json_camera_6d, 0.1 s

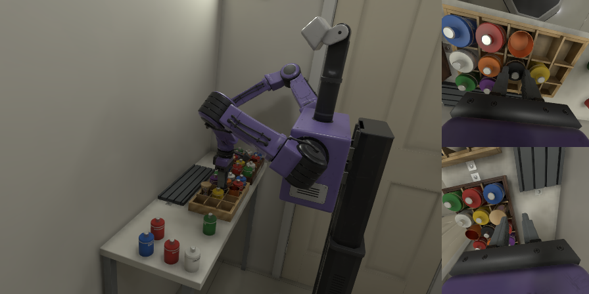R 12 1 1555, -9 93 36, -94 -20 28, 30. L 6 150 1293, -9 93 36, -33 31 -89, 30. Base. Camera 677, 9 -93 -36
{"right": {"position": [0.012, 0.001, 1.555], "rotation": [-0.332, 0.310, -0.891, -0.939, -0.196, 0.282], "gripper": 0.030}, "left": {"position": [0.006, 0.150, 1.293], "rotation": [0.941, 0.199, -0.274, -0.326, 0.312, -0.893], "gripper": 0.030}, "base": [0.000, 0.000, 0.000]}

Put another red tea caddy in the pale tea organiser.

{"right": {"position": [0.012, 0.001, 1.555], "rotation": [-0.332, 0.310, -0.891, -0.939, -0.197, 0.281], "gripper": 0.030}, "left": {"position": [0.007, 0.147, 1.292], "rotation": [0.941, 0.199, -0.274, -0.325, 0.312, -0.893], "gripper": 0.030}, "base": [0.000, 0.000, 0.000]}
